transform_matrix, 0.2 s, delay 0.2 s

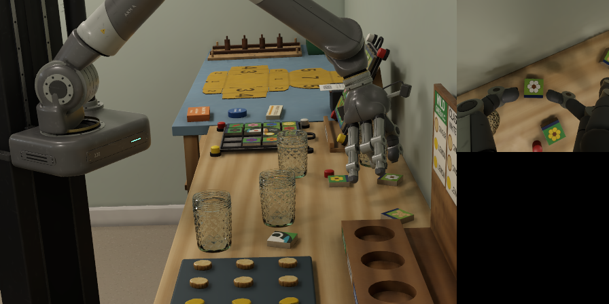R 711 295 40, 39 -1 -92, 10 -99 5, 48, tips 0 -37 158, 30 124 157, 0 34 160, -30 125 157. Base. Camera 1367 -1140 563, -58 76 -30, 81 59 -6
matrix: 0.917 0.097 0.387 0.711 0.108 -0.994 -0.006 0.295 0.384 0.048 -0.922 0.040; gripper: 0.048; thumb: 0.000 -0.037 0.158; index: 0.030 0.124 0.157; middle: 0.000 0.034 0.160; ring: -0.030 0.125 0.157
base: 0.000 0.000 0.000

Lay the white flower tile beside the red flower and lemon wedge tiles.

matrix: 0.900 0.189 0.393 0.713 0.192 -0.981 0.031 0.291 0.391 0.048 -0.919 0.025; thumb: 0.000 -0.038 0.159
